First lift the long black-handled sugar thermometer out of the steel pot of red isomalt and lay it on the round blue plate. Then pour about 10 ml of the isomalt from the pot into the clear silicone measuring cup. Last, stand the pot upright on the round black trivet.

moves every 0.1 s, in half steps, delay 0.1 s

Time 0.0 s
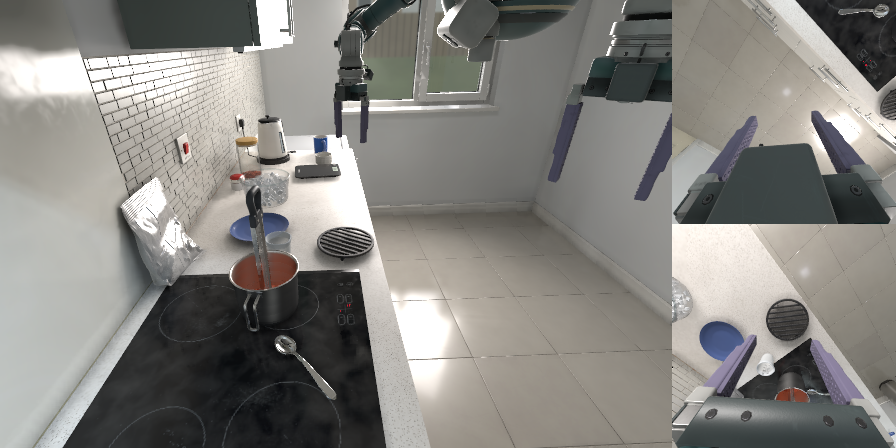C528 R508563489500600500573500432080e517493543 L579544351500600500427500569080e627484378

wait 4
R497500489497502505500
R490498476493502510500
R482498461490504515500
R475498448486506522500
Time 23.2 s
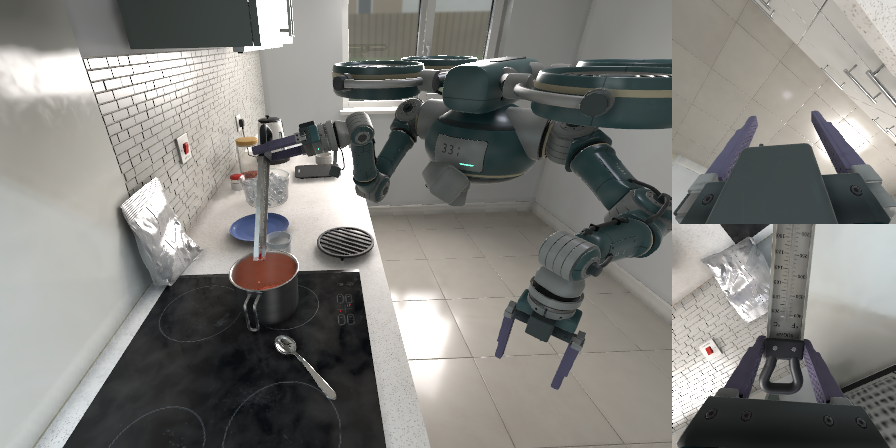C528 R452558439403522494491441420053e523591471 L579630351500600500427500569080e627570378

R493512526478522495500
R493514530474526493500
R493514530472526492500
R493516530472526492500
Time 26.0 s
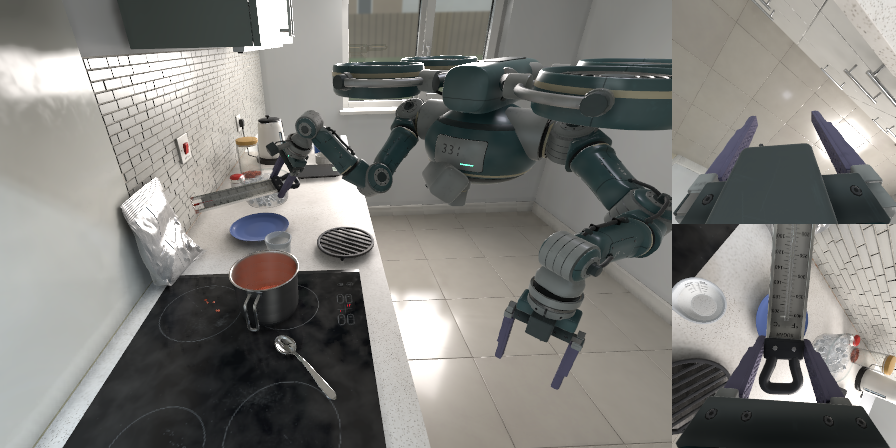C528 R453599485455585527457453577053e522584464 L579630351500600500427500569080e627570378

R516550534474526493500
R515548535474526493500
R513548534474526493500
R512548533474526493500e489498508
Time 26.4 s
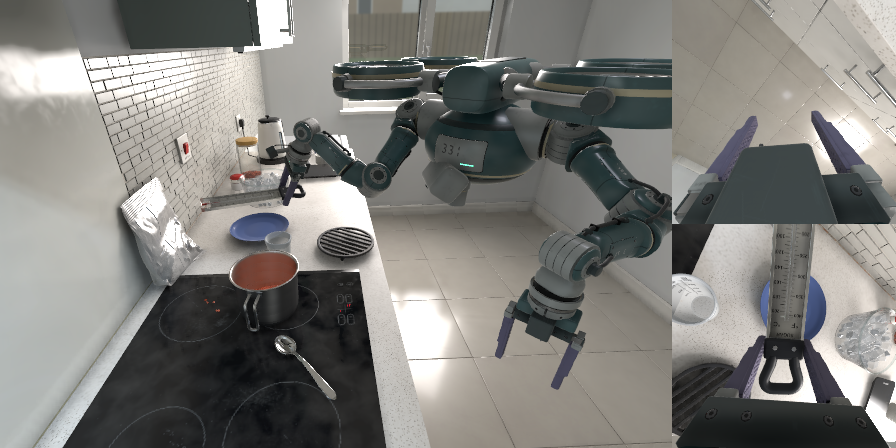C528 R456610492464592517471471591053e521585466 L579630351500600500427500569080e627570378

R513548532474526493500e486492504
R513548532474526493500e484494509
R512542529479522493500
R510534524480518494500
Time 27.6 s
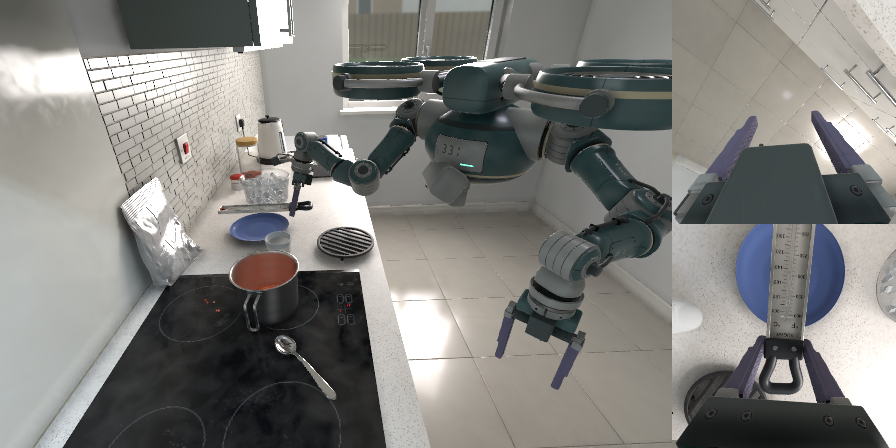C528 R460625503475597499497500600053e516585470 L579630351500600500427500569080e627570378

hold
hold
R500498500
hold
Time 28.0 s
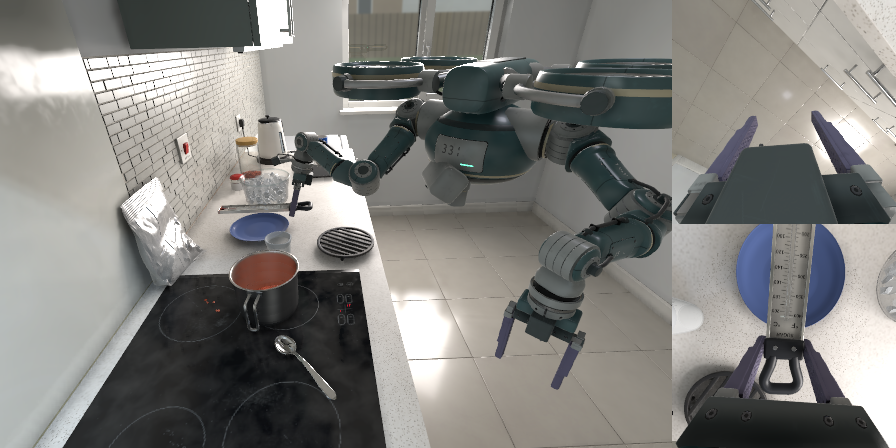C528 R460626502474597499497500600053e517585470 L579630351500600500427500569080e627570378

hold
R500514500
R500530500
R502550501
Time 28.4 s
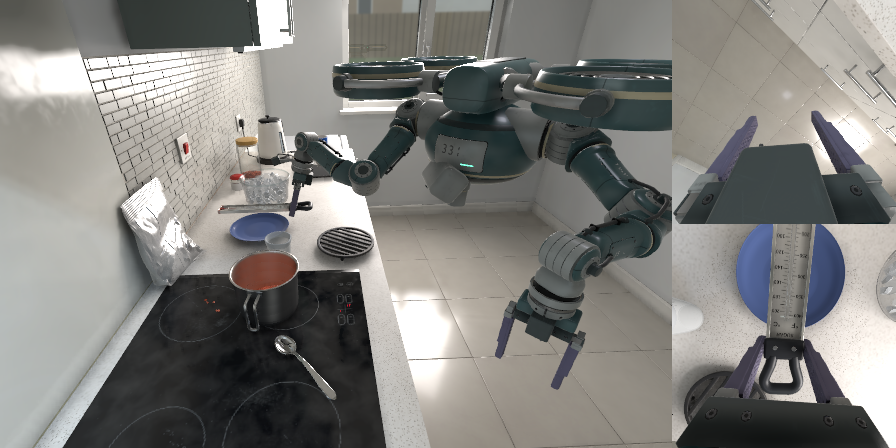C528 R460626502474597499497500600053e517585470 L579630351500600500427500569080e627570378

R499558502
R500554500
R500544500
R500532500
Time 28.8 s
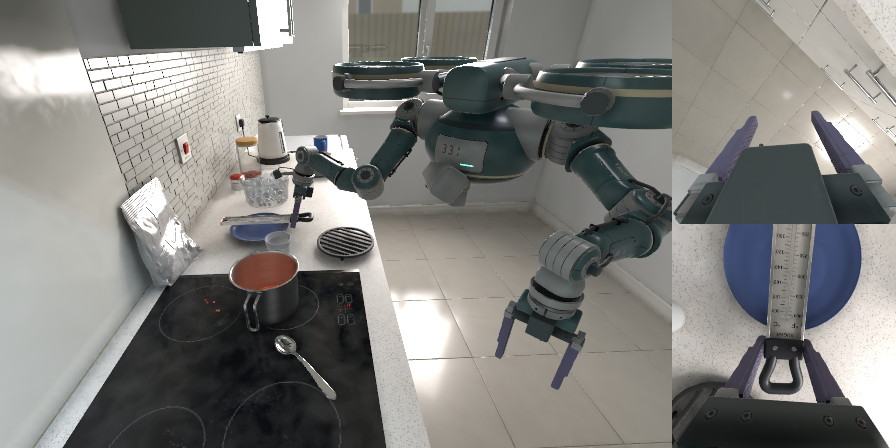C528 R460637503474597499497500600053e520589471 L579630351500600500427500569080e627570378

R500524500
R500514500
hold
hold
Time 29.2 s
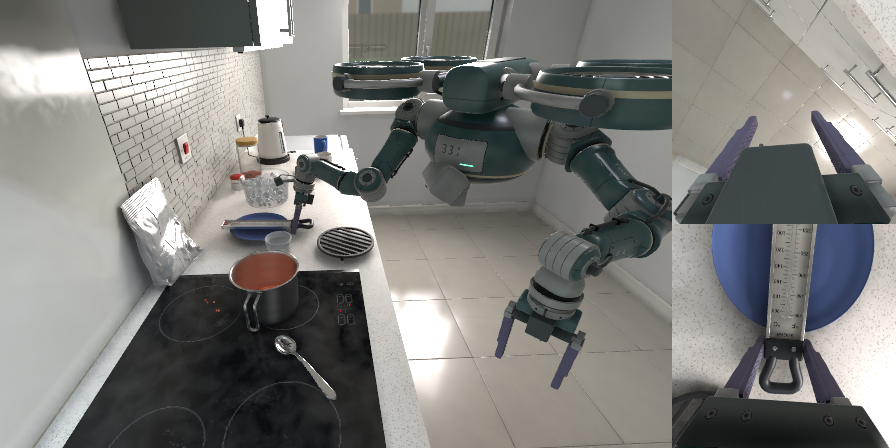C528 R460642503473596499497500600053e521591472 L579630351500600500427500569080e627570378

hold
hold
R501502498499500497516
hold
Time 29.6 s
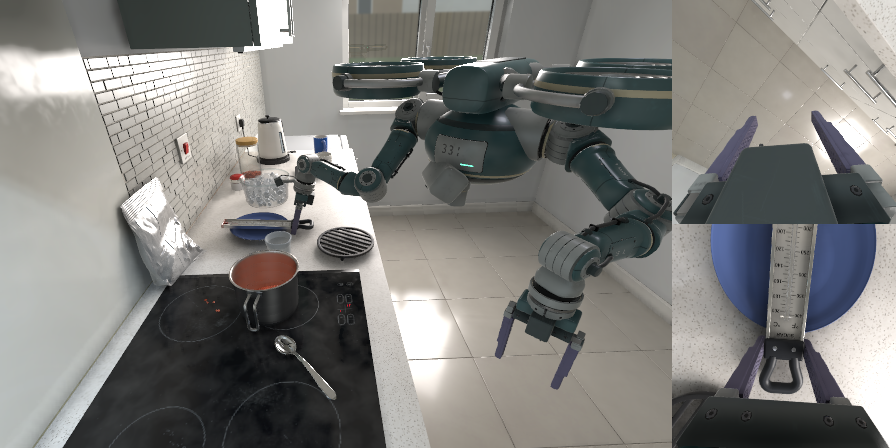C528 R460643503473596499497500600052e521591472 L579630351500600500427500569080e627570378

hold
hold
hold
hold
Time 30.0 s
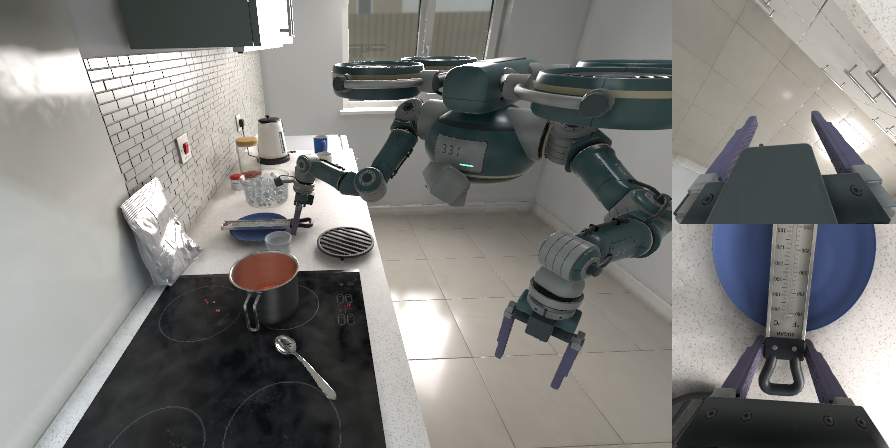C528 R460643502474597499497500600061e521591472 L579630351500600500427500569080e627570378

hold
hold
hold
hold
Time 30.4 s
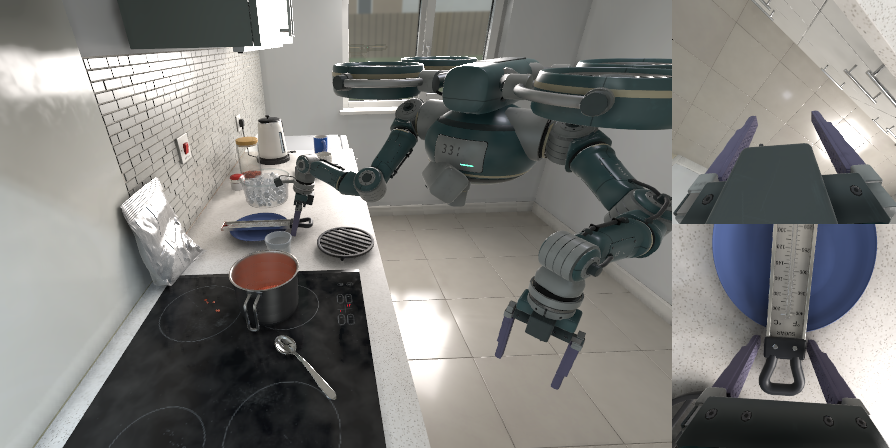C528 R460643502474597499497500600068e521590472 L579630351500600500427500569080e627570378

R504486500
R508470502
R511448501
R512432499
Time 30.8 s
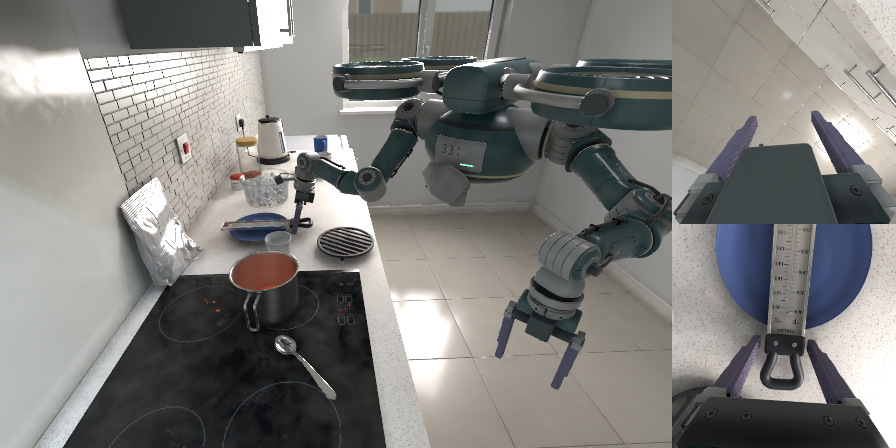C528 R461640503474597499497500600068e521590471 L579630351500600500427500569080e627570378

R508424498
R504426500e479460484
R502442501e480456482
R502460501e484460483
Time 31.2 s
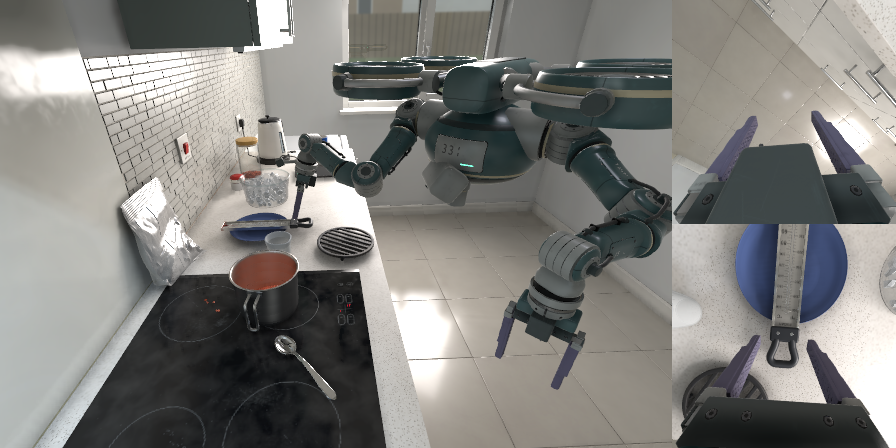C528 R462623503474597499497500600068e517581467 L579630351500600500427500569080e627570378

R502482501e492478489
R500494500
hold
hold
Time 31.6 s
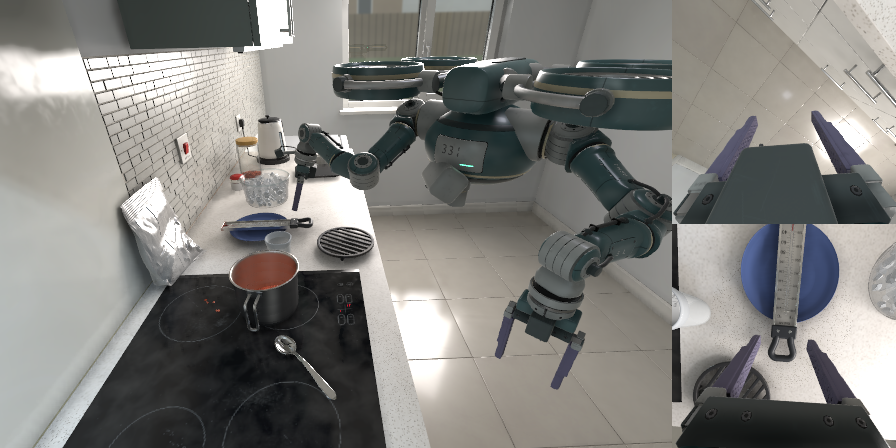C528 R463620503474597499497501600068e516578466 L579630351500600500427500569080e627570378

hold
hold
hold
hold
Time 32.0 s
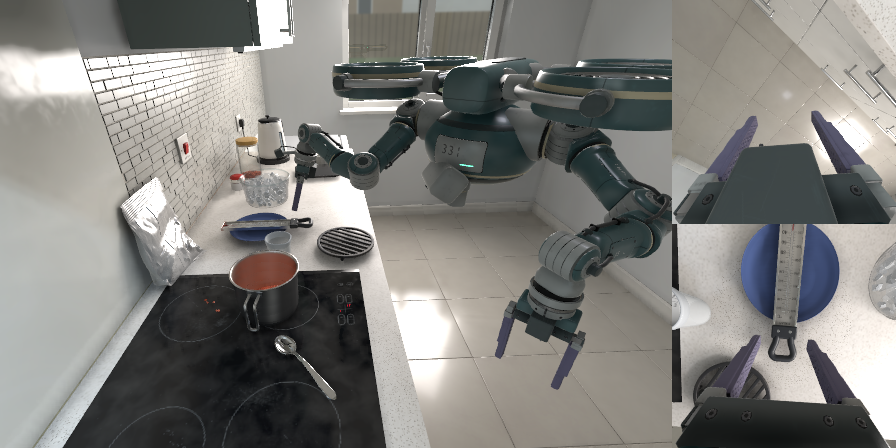C528 R463620503474597499497500600068e516578466 L579630351500600500427500569080e627570378

R493498487499498502476
R485496474498496504500
R474494455497492505500
R467494439495488504500
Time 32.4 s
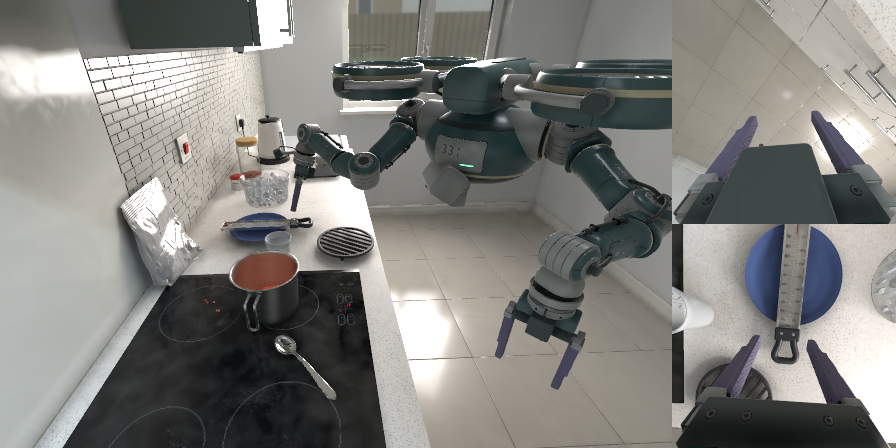C528 R460619499473596498495501600062e516577464 L579630351500600500427500569080e627570378

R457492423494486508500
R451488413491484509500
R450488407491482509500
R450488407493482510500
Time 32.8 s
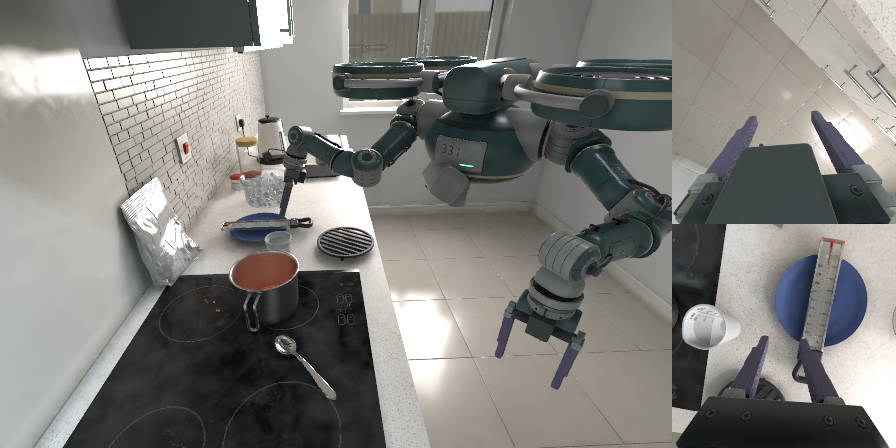C528 R451617482469595490484506599044e517573461 L579630351500600500427500569080e627570378

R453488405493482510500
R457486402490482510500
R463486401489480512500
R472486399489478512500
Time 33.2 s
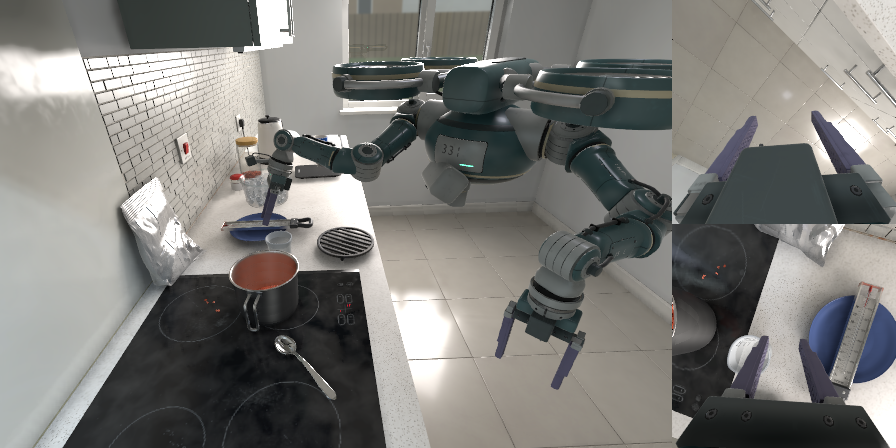C528 R442615462465592480471510595044e516569460 L579630351500600500427500569080e627570378

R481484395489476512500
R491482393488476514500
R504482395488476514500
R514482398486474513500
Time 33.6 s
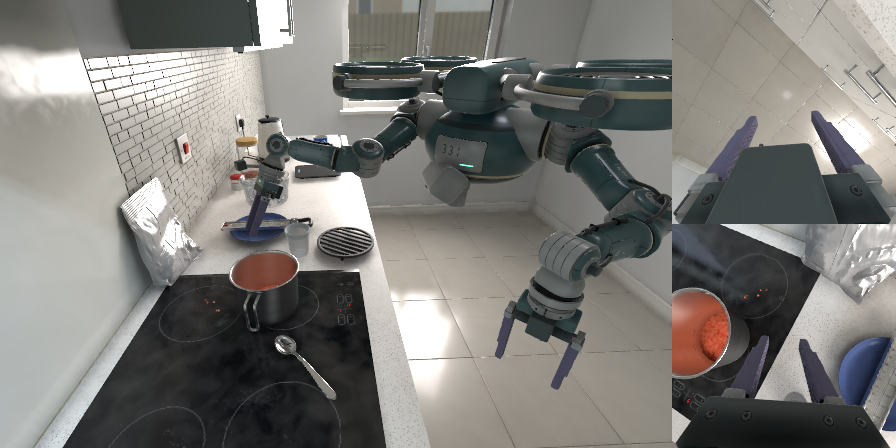C528 R439611440462586467454513588044e518567458 L579630351500600500427500569080e627570378

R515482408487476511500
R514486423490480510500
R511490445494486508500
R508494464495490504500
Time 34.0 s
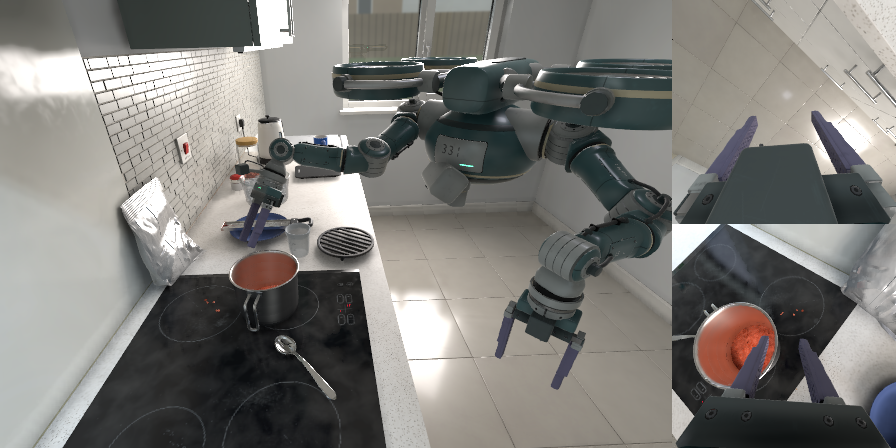C528 R442608423462581455441516579044e520566456 L579630351500600500427500569080e627570378

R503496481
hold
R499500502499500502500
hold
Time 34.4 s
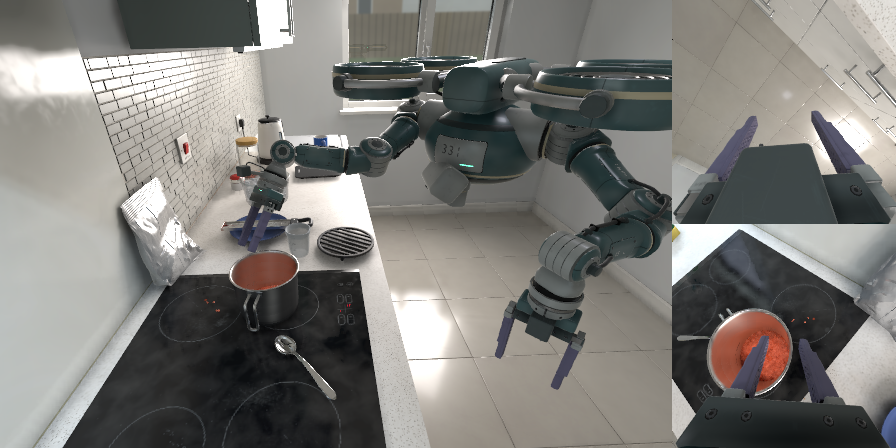C528 R443607418462579452437516576044e521566456 L579630351500600500427500569080e627570378

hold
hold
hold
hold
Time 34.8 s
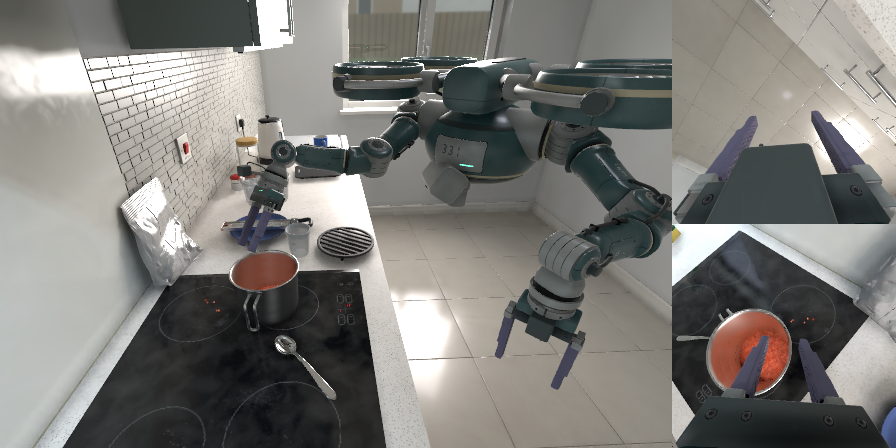C528 R443607418462579452437516576044e521566456 L579630351500600500427500569080e627570378

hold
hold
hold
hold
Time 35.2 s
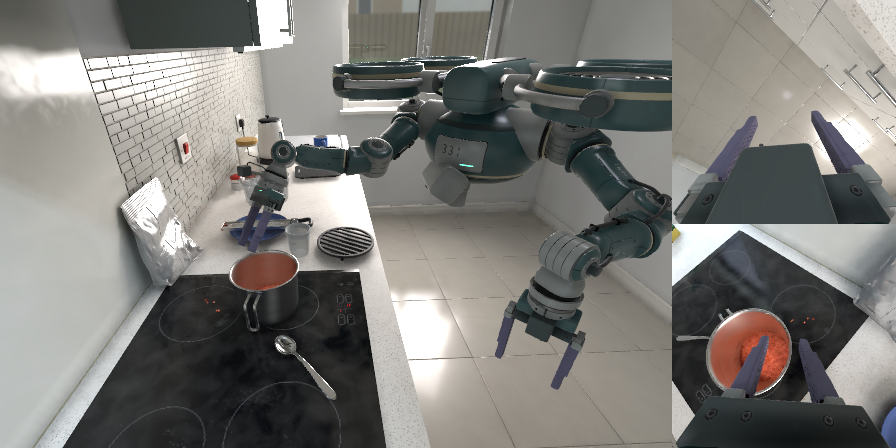C528 R443607418462579452437516576044e521566456 L579630351500600500427500569080e627570378

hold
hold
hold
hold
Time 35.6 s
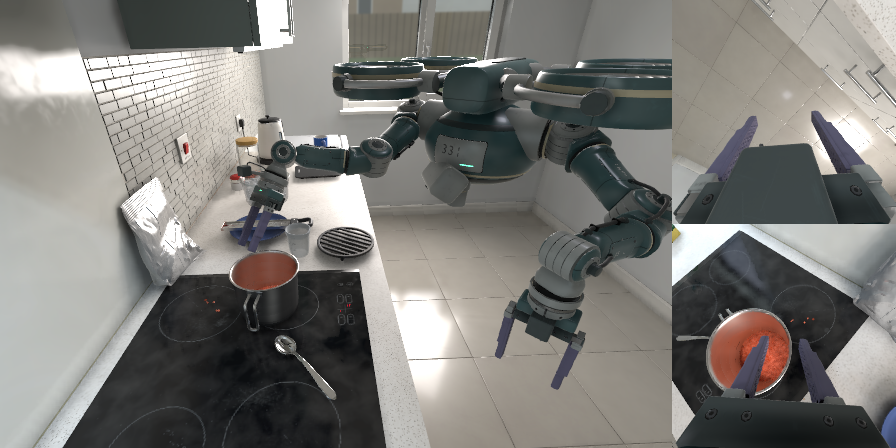C528 R443607419462579452437516576044e521566456 L579630351500600500427500569080e627570378

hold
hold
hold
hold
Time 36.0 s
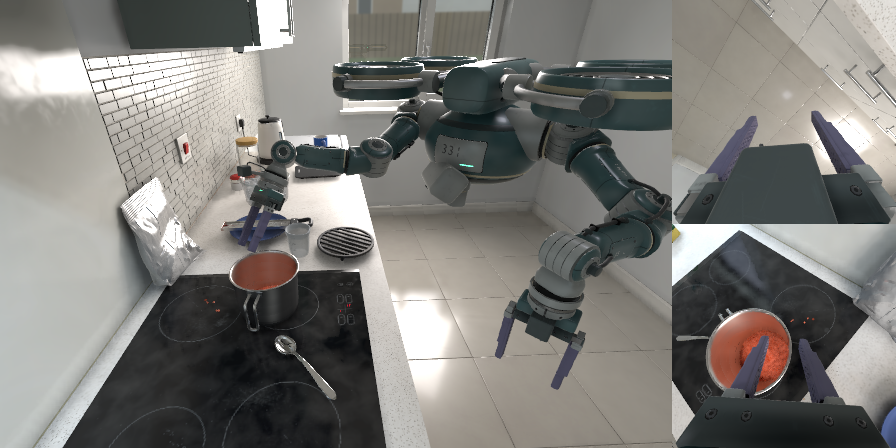C528 R443607419462579452437516576044e521566456 L579630351500600500427500569080e627570378

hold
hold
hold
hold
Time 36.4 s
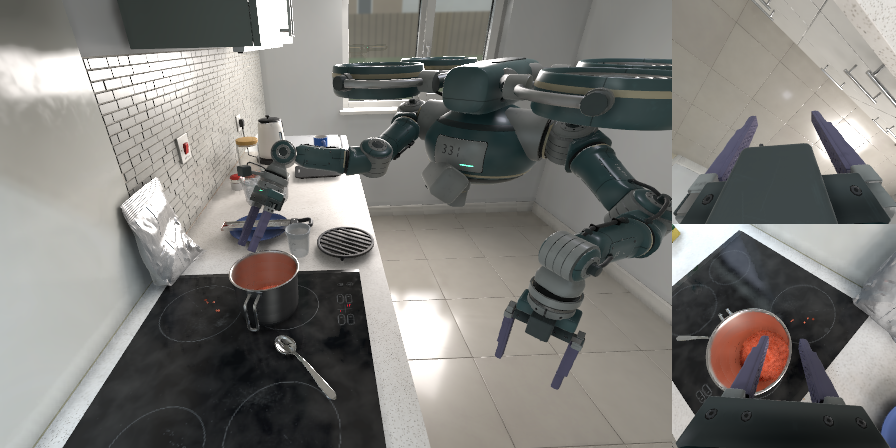C528 R443607419462579452437516576044e521566456 L579630351500600500427500569080e627570378

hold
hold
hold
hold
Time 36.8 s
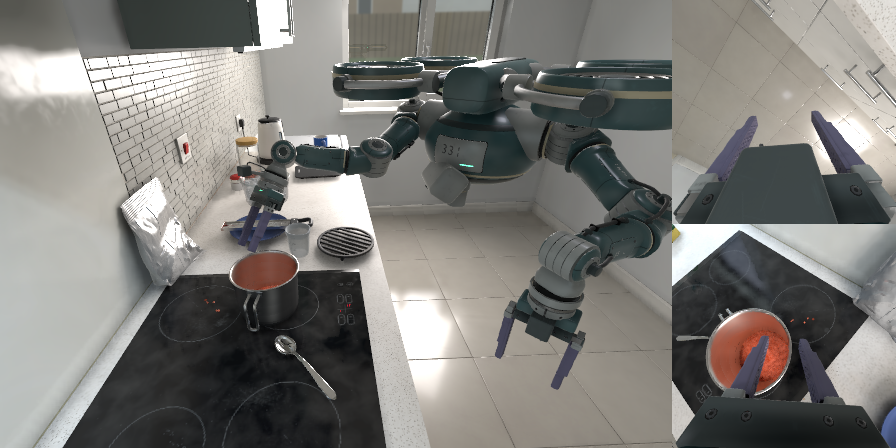C528 R443607419462579452437516576044e521566456 L579630351500600500427500569080e627570378

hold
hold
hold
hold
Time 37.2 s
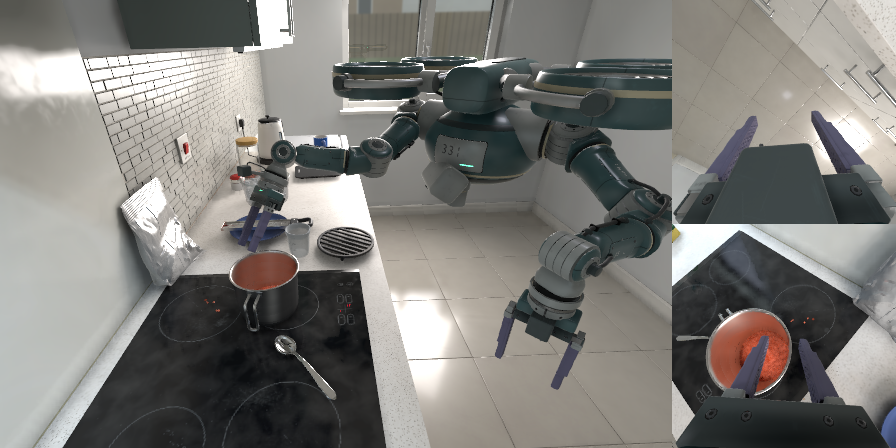C528 R443607419462579452437516576044e521566456 L579630351500600500427500569080e627570378

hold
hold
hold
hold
